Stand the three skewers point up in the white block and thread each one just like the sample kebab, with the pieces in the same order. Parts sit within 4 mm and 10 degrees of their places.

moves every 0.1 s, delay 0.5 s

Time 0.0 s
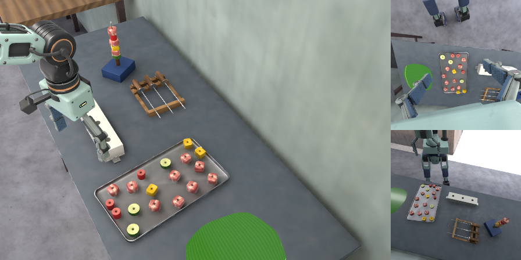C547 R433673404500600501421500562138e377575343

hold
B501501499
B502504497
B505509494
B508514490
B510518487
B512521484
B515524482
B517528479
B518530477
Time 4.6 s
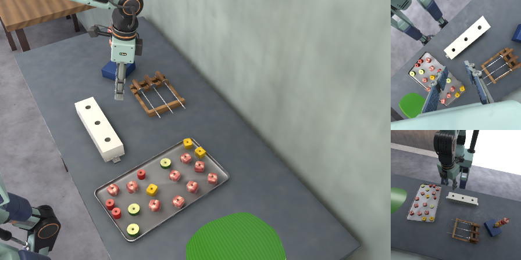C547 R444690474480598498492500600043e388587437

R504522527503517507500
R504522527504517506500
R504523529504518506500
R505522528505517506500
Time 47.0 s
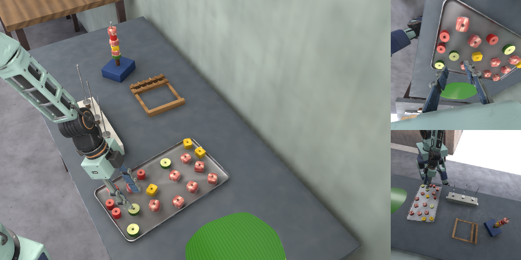C547 R453734408536593489528500596048e392592399

R501526500
R501523500
R499518500
R500512500
R500506500
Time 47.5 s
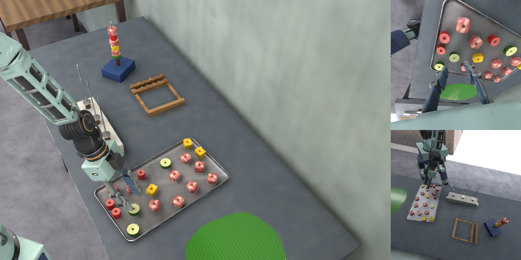C547 R453738408536593489528500596048e392593401

R500502500
hold
R500500500500500500482
hold
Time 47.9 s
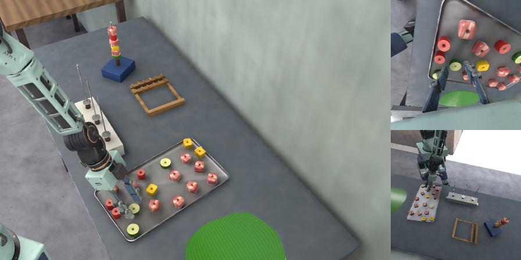C547 R453747408536593490528500596048e394601410

hold
hold
hold
hold
R500497500
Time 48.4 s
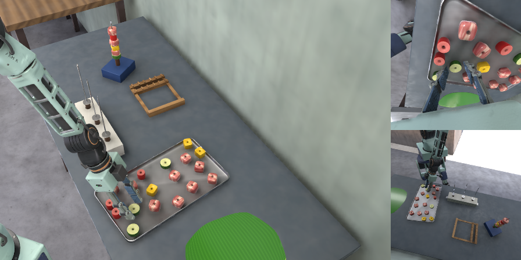C547 R453748408535593490528500596047e394603411

R500483500500496500500
R499468503500492500500
R495459512500489500500
R492457523500488500500
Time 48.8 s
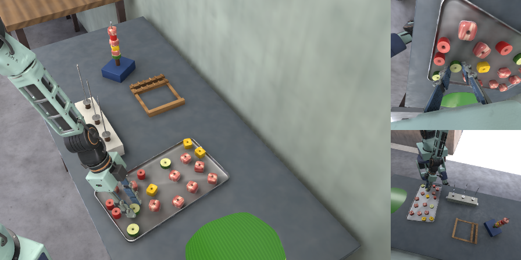C547 R453748408535593490528500596034e394603411

R489459531499487500500
R488461535499487500500
R487460537499487500500
R487461535500487500500
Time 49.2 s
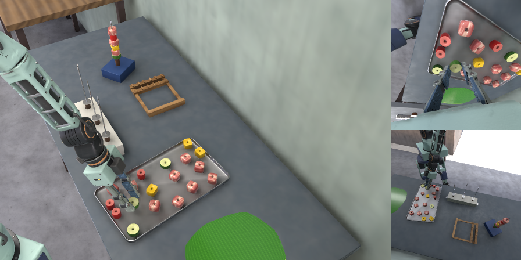C547 R453738409536593493520499598034e393596405

R487462536500487500500
R486461536500487500500
R487462536500488500500
R487462536500488500500
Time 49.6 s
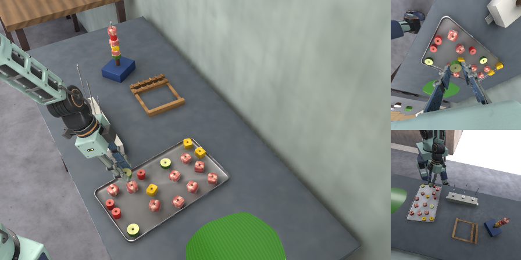C547 R448720423537593500500500600034e389584388

R486462537500487500500
R486465538500486500500
R484474542500486501500
R484484544501487500500
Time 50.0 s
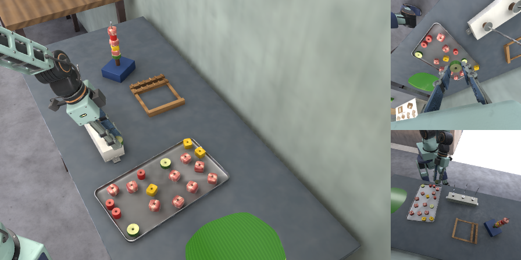C547 R442702438537593507481500598034e388579376

R487494536501490500500
R491499524501493500500
R496501513501496500500
R498501506
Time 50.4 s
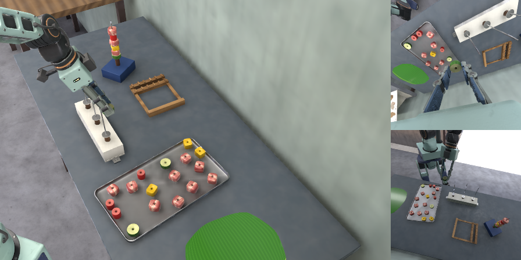C547 R436686454535593514461500592034e388577373

R499500502
R500500501
hold
hold
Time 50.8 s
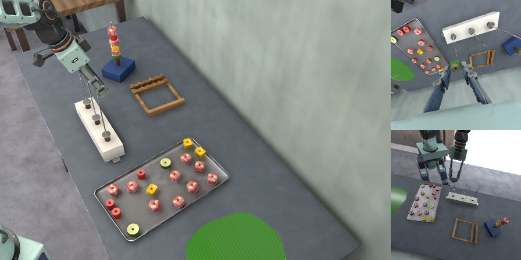C547 R430684468532593519449500586034e388580379

hold
R499501499
R497502499
R496502498
R495502498
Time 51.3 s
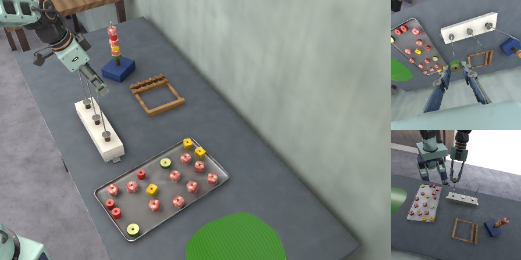C547 R430684469532593520449499586034e388580380

R495502499499499500500
R496502499
R496502498
R496502498
R497502499
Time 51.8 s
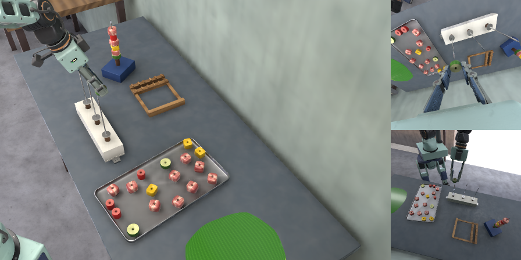C547 R429684468532593520449500586034e387580380

R499504499
R500505499
R500505500
R500505500
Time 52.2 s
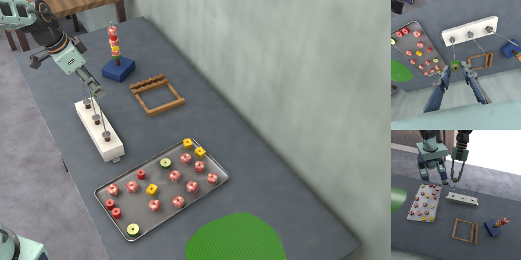C547 R427685468532593519448500586034e387580380

R500506500
R500504500
R500502500
hold
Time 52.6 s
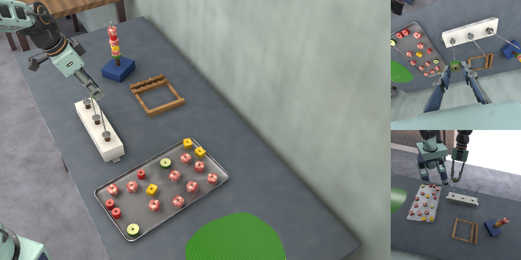C547 R426687467532593519448500586034e387580380

hold
R500516500
R500532500
R500542500
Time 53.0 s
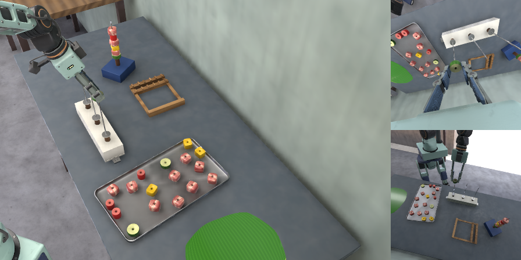C547 R426689467532593519448500586034e386581381

R500545500
R500547499
R499546499
R499541499
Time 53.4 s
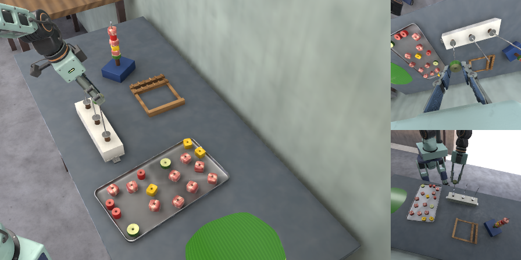C547 R426694467532593519448500586034e386581382

R500535500
R500526500
R500514499
R500506499
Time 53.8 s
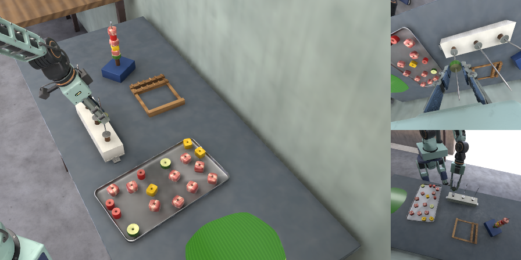C547 R426714467532593518449501586034e385588394

hold
hold
R500500500500500500513
hold
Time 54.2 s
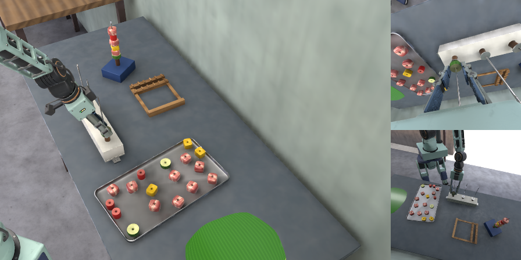C547 R426728467532593519448500586034e383595403

hold
hold
R499498499
R497488498
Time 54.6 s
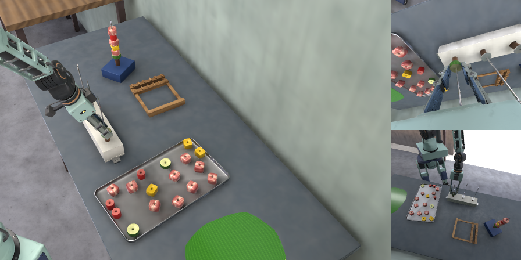C547 R426728467532593519448500586034e383596404

R493478495
R487482483
R486494471
R502504465500499499500
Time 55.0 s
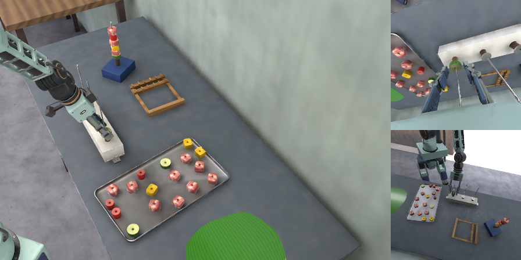C547 R426728467532593519448500586047e383596404

R521511466
R530514466499499500500
R532514466499498501500
R531513466
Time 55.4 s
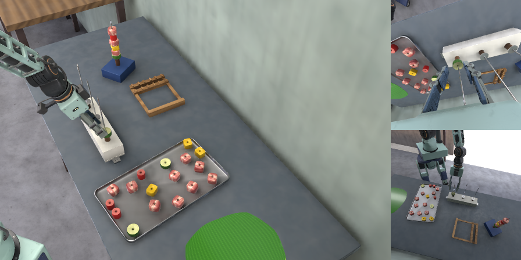C547 R422722462532593519448500586047e381591398

R532514466500499500500
R530514468
R528513470499499500500
R523510475499499500500
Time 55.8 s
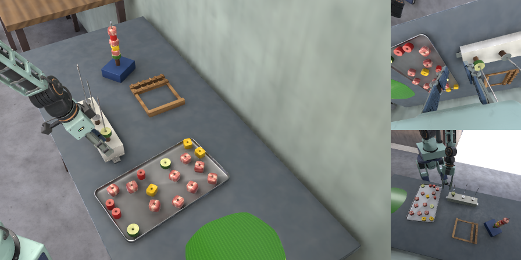C547 R431727447532593520446500584047e382588394

R515506484
R507503492
R503501497
hold
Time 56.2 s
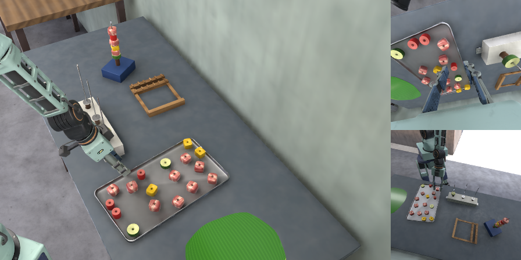C547 R444733433531593521445500584047e391589396

R500500500
hold
hold
R500510500
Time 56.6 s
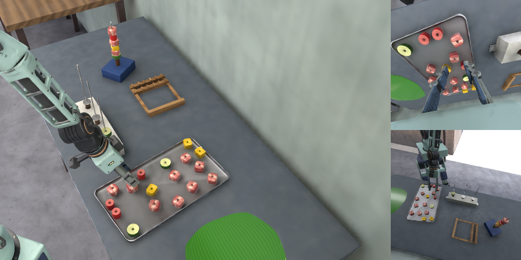C547 R450735427531593521444500583047e397590397

R499521500
R499524501e494523528
R500521501501499500500e494521524
R499516500e497517517
R500512500e499511511
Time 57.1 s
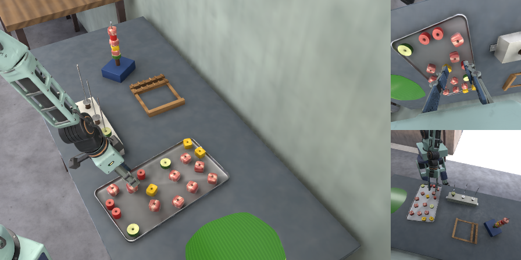C547 R450735427531593520444500583047e397590397

Re500506506
R500502500
hold
R500500500500500500477
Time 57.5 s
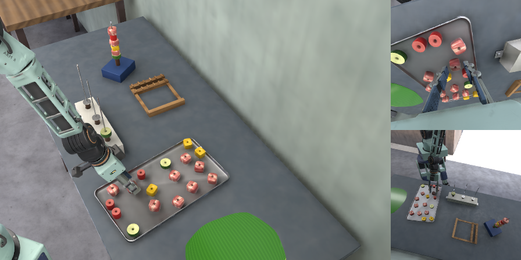C547 R450745427531593521444500583047e396599407

hold
hold
hold
hold
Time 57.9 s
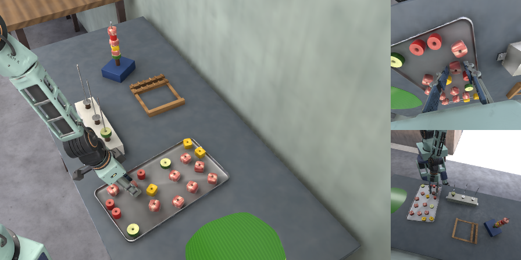C547 R450748427531593521444500583047e396602410

hold
R500497500
R500483501500501500500
R499467502
